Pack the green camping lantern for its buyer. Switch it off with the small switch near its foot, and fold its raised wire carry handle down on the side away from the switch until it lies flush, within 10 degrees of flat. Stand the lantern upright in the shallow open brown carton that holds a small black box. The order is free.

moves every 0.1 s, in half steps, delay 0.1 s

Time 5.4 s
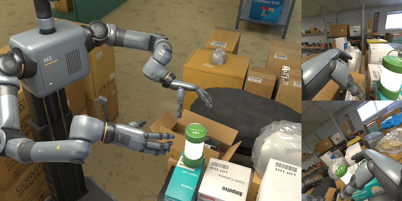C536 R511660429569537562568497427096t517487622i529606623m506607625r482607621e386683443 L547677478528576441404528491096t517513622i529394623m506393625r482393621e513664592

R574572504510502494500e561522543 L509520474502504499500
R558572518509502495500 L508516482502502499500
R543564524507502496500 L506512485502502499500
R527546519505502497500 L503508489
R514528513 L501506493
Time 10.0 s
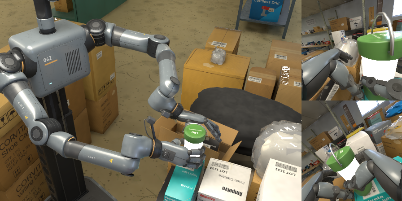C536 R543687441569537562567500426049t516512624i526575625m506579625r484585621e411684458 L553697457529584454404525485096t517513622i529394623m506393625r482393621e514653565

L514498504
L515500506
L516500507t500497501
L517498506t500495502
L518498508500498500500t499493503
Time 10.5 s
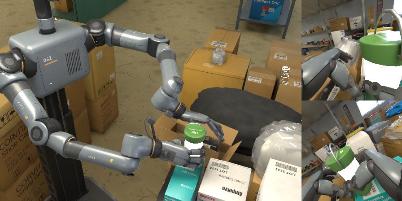C536 R543687441569537562567500426049t516512624i526575625m506579625r484585621e411684458 L556696458529584454404525486096t518519620i529394623m506393625r482393621e514652565

L519500510t499491503
L521500509t499489504
L518500508t499491503
L514498504t500496501
L512498505t500501500
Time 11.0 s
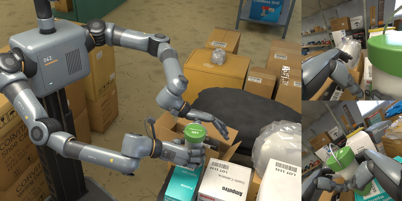C536 R543687441569538562567500426049t516512624i526575625m506579625r484585621e411684458 L561697460529584454404525485096t517509623i529394623m506393625r482393621e514652566

L510488510t500504499
L508474518
L504452519
L500434516498500501500
L496418509498502504500
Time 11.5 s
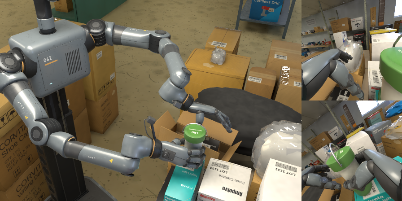C536 R543687441569538562567500426049t516512624i526575625m506579625r484585621e411684458 L563689463529584454404525485096t516512622i529394623m506393625r482393621e515649570

L489406501
L488400495499502503500
L485404490498502504500
L483424478
L479446463499500503500
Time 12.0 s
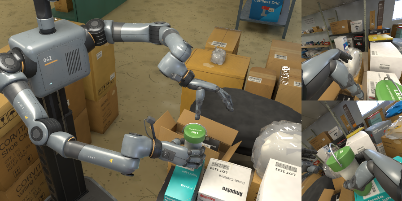C536 R543687441569538562567500426049t516512624i526575625m506579625r484585621e411684458 L560663462526583451403521486096t517512622i529394623m506393625r482393621e515640571

L481470462
L486486471
L492496486
L498498497
hold
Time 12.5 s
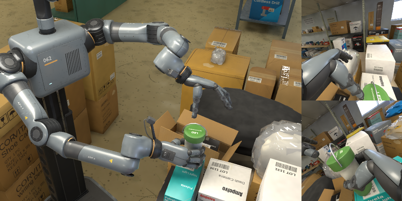C536 R543687441569537562567500426049t516512624i526575625m506579625r484585621e411684458 L556658455525584452403520486096t517512622i529394623m506393625r482393621e513636564

hold
L496498489
L492498474
L488498463
L485500458
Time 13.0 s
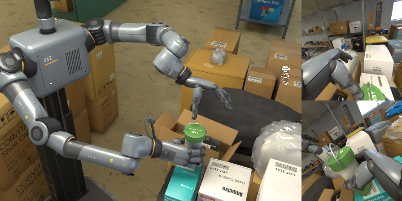C536 R543687442569538562567500426049t516512624i526575625m506579625r484585621e411684458 L556657452525584451403520486096t517512622i529394623m506393625r482393621e512636561

L484502461
L485504465
L486508471
L485512478
L486514483
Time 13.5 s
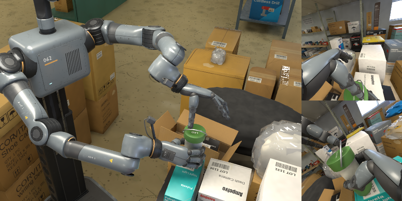C536 R543687441569538562567500426049t516512624i526575625m506579625r484585621e411684458 L552658442525584451403520486096t517512622i529394623m506393625r482393621e509635551

Rt503534492 L485516486
L487518489
L489520493
L493518495
L498518497
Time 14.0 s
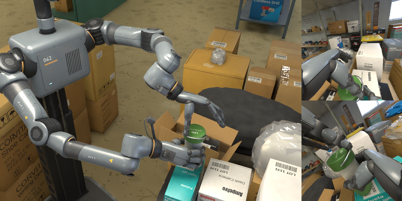C536 R543687441569538562567500426049t516512624i526575625m506579625r484585621e411684458 L548663439525584451403521486096t517512622i529394623m506393625r482393621e507637548

L500518500
L500516500
Lt500501500
hold
hold
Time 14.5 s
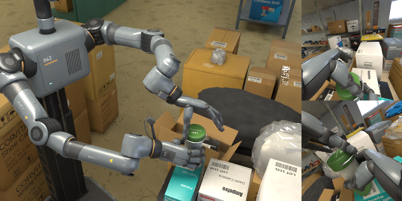C536 R543688441569538562567500426049t516512624i526575625m506579625r484585621e411684458 L548666439525584451403520486096t517513622i529394623m506393625r482393621e507638548

hold
Rt502517498i499490498m500494499r500498500 L497492499t499495501i500504501m500505500r500505500
Rt500501500i500499500m500499500r500500501 L492484502500500500500t499493502
Rt500499500i500501500m500501500r500501500 L485484513495506507500i500504501m500505500r500505500e513506523
Rt500499500i500502500m500502500r500502500 L481492527492512514500t500495501i500503500m500500501r500503500
Rt500499500i500502500m500502500r500503500 L484508541488516516500t500492501i500504501m500500501
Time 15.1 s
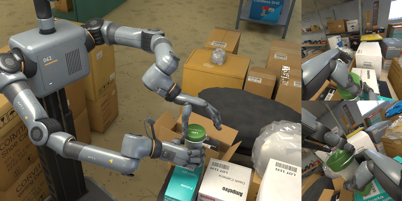C536 R543687441569537562567500426053t516509624i526577625m506580625r484586622e411684458 L545664440520584449402516488092t517507624i529399625m506398625r483399621e510639553

Rt500499500i500503500m500503500r500503500 L491522549487518517500t500499500i500501500m500501500
Rt500494500i501510500m500508500r499508500 L498532545488516519500t500503500m500503499
R499500498t500490500i501515500m500513500r499512499 L500538532490512515500
R491498492t500487500i502516500m500516500r499513500 L500538509494508510500
R480494481t500485499i502516500m500517500r499512500 L499536489
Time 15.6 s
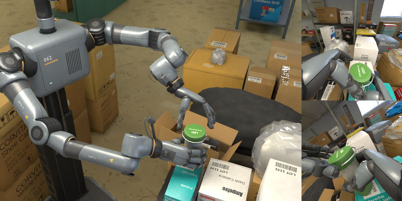C536 R543688442569538562567500426068t516503624i527587625m506589625r483595622e411684458 L543670450502579439400502500089t517506624i528401625m506400624r483400621e515645568

R463490468t501488498i501513498m500513499 L497530479
R451486459 L498526476
R447484454i500504499 L498522480
R449482458m500501500 L499518487
R451484459 L502510495
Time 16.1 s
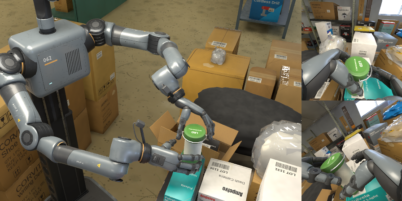C536 R533685433569537562567500425096t517487622i529606623m506607624r482607621e403685453 L543679446499579439400500501090t517507624i528400625m506400624r483400621e514649565

R454484459e472506486
R462488469
R475492480 L498498501
R487498489
hold
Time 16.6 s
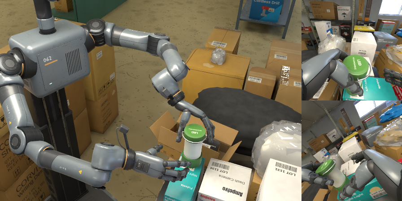C536 R522681423569537562567500426096t517487622i529606623m506607624r482607621e396687449 L543680445499579438400500501090t517507624i528400625m506400624r483400621e514650564

hold
hold
R501498502
hold
hold
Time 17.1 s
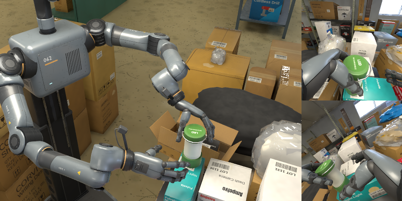C536 R522681423569537562567500426096t517487622i529606623m506607624r482607621e396687449 L543680445500579438400500501090t517507624i528400625m506400624r483400621e514650564

R500500500
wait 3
Lt500496500i500505500m500505500r500505500
hold
L497502499t500496500i500504500m500505500r500505500
Lt500497500i500504500m500505501r500505500
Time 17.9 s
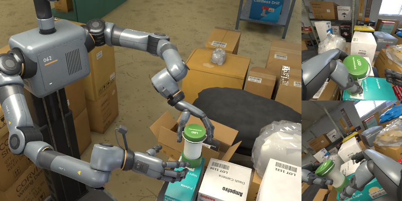C536 R522681423569537562567500426096t517487622i529606623m506607624r482607621e396687449 L543680445500579438400500501081t517503624i528405625m506405624r483404621e514650564

Lt500497500i500504500m500505500r500505500
Lt500497500i500504500m500505500r500505500
Lt500497500i500504500m500505500r500505500
Lt500497500i500504500m500505500r500505500
Li500504500m500505500r500505500
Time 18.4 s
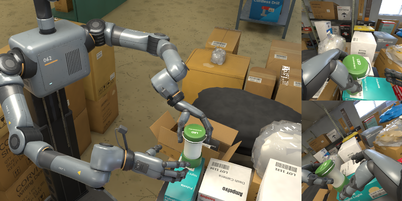C536 R522681423569537562567500426096t517487622i529606623m506607624r482607621e396687449 L542680445499579438400500501070t517498624i527411625m506412625r484412621e514650564

Lt500498500i500505500m500505500r500505500
Lt500497500i500505500m500505500r500505500
Li500505500m500505500r500505500
Li500505500m500505500r500505500
Lt499497500i500499500m500505500r500505500
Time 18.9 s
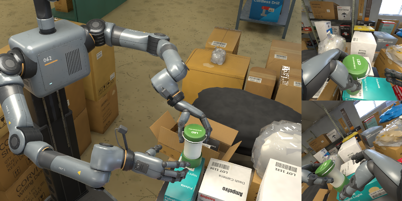C536 R522681423569537562567500426096t517487622i529606623m506607624r482607621e396687449 L542680445500579438400500501059t517494624i527418625m506420625r484420621e514650564

Li500498500m500505500r500505500
Lt500501500i500501500m500501500r500504500
Lt501491500i499508500m500503499
Lt501480498i499513498m500505498
Lt502473497i499514498m500507498
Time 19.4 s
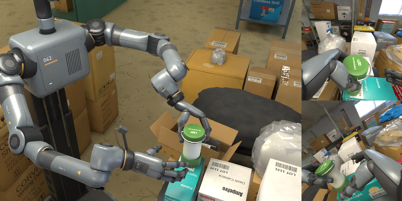C536 R522681423569537562567500426096t517487622i529606623m506607624r482607621e396687449 L542680445500579438400500501054t517493624i526421625m506423625r485426621e514650564

L500498500t502475497m500508498
L498488501t502473496i499517497m500512498r500504500
L498476504
L496458518t503474496
L495452540
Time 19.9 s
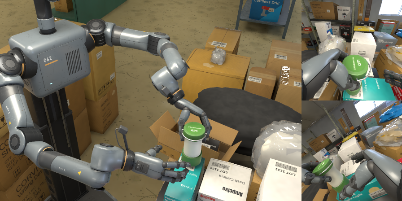C536 R522681423569537562567500426096t517487622i529606623m506607624r482607621e396687449 L542677445499579439400500501052t516491624i526421624m506423625r485429621e514649564

L494464570500498500500
L493486594500496500500
L491496602500496500500
R499498503 L491498602500496500500t504473496m500511497
L490500600500496500500
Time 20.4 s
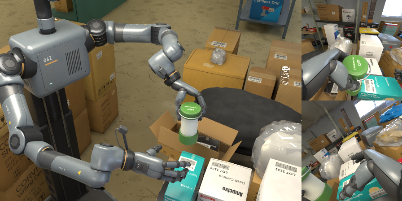C536 R522681423569537562567500426096t517487622i529606623m506607624r482607621e396687449 L541671467502579438400501498052t516491624i526422624m506423625r485430621e516645582

L490500600500496500500
R497500499 L488500601501496502500
L490500600501496502500
L490508595
L492518587500498500500
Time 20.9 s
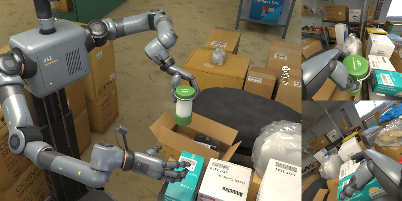C536 R522681423569537562567500426096t517487622i529606623m506607624r482607621e396687449 L538672494504578438400500494052t516491624i526422624m506423625r485430621e511639609

L495536560500498500500
L497550531501498502500
L500546512
L501532502t505473496
L500514500
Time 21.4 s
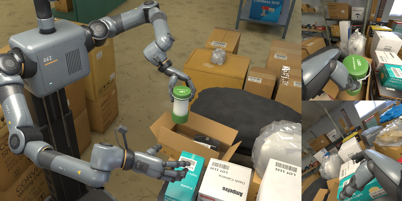C536 R522681423569537562567500426096t517487622i529606623m506607624r482607621e396687449 L537682505504579438400500493052t516491624i526422624m506423625r485430621e505634621

hold
hold
hold
hold
hold
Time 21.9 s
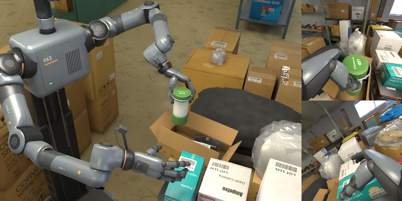C536 R522681423569537562567500426096t517487622i529606623m506607624r482607621e396687449 L537683505504579438400500493052t518491624i526422624m506423625r485430621e505635621

hold
hold
hold
Lt502473496
L498498501
hold
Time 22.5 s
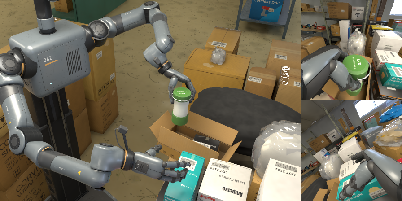C536 R522681423569537562567500426096t517487622i529606623m506607624r482607621e396687449 L537683505504579438400500493052t518491624i526422624m506423625r485430621e505635621

hold
hold
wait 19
L500500500
L503510501
L507524501
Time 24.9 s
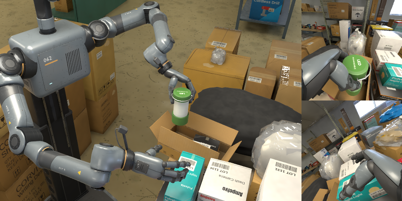C536 R522681423569537562567500426096t517487622i529606623m506607624r482607621e396687449 L537684505504579438400500493052t517491624i526422624m506423625r485430621e505635621

L512542500
L515556498
L509566500
L503570501
L500572500
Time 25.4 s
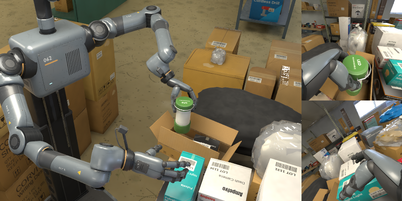C536 R522681423569537562567500426096t517487622i529606623m506607624r482607621e396687449 L540697505504579439400500493052t517491624i526422624m506423625r485430621e506641619

L498570501
L498560501
L498548501
L498532501
L498520501
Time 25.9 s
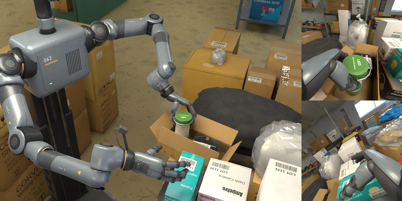C536 R522681423569537562567500426096t517487622i529606623m506607624r482607621e396687449 L540715505504579439400500493052t517491624i526422624m506423625r485430621e508650617

L500516500
L498514501
L499508503
L499504503
hold
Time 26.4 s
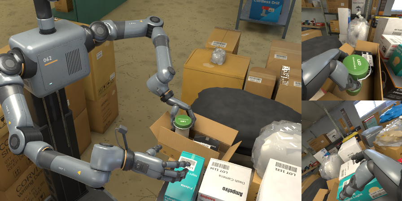C536 R522681423569537562567500426096t517487622i529606623m506607624r482607621e396687449 L540719505504579438400500493052t517491624i526422624m506423625r485430621e508652616

hold
L500502500t502479498i499512498m500508498
L500500500t501493500i500504500m500503500
Lt500501500i500499500m500499500r500499500
Lt500501500i500499500m500499500r500498500
Lt500501500i500498500m500498500r500497500
Lt500502500i500498500m500498500r500497500
Lt500505500i501493500m500492500r499493500
L498498501t500509500i501489500m500486500r499486501
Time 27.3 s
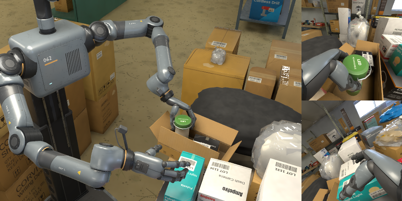C536 R522681423569537562567500426096t517487622i529606623m506607624r482607621e396687449 L540719505504579439400500493061t517496624i527417625m506419625r485425621e508652616

L498490508t500512500i501486500m500483500r499483501
L498478517t500514499i502484500m500482500r498478500
L498468524t500510498i501486499m500485500r498479499
L497462527
L497458531i500497499
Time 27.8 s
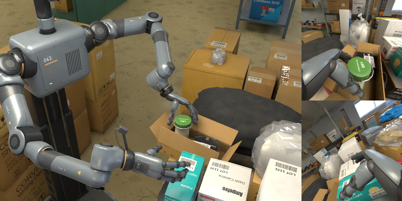C536 R522681423569537562567500426096t517487622i529606623m506607624r482607621e396687449 L540713510504579439400500493096t517512622i529395624m506394625r482395621e506645621

L496450534
L497434539
L497418539
L496416537
L494424533
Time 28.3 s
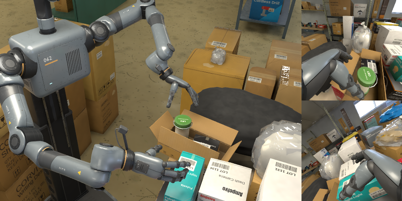C536 R522681423569537562567500426096t517487622i529606623m506607624r482607621e396687449 L539694520505579438400500492096t517513622i529394624m506393625r482393621e496627630

L496444525
L499466514
L501486506
L503496501
hold
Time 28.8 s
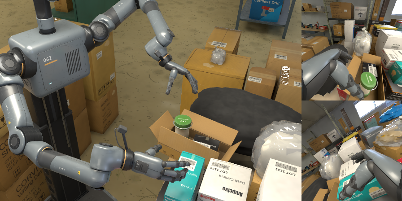C536 R522681423569537562567500426096t517487622i529606623m506607624r482607621e396687449 L539685524504579438400500493096t517513622i529394624m506393625r482393621e490620633

hold
hold
hold
hold
hold
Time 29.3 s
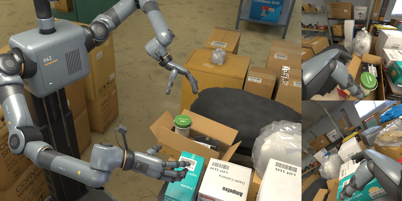C536 R522681423569537562567500426096t517487622i529606623m506607624r482607621e396687449 L539685524504579438400500493096t517513622i529394624m506393625r482393621e490620633

hold
hold
hold
hold
hold
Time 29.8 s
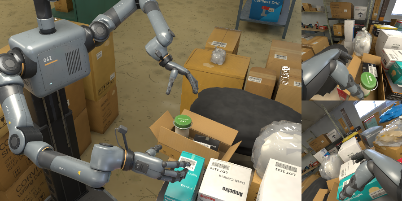C536 R522681423569537562567500426096t517487622i529606623m506607624r482607621e396687449 L539685524504579438400500493096t517513622i529394624m506393625r482393621e490620633

hold
hold
hold
hold
hold
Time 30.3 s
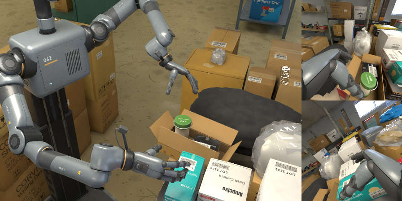C536 R522681423569537562567500426096t517487622i529606623m506607624r482607621e396687449 L539685524504579438400500493096t517513622i529394624m506393625r482393621e490620633

done
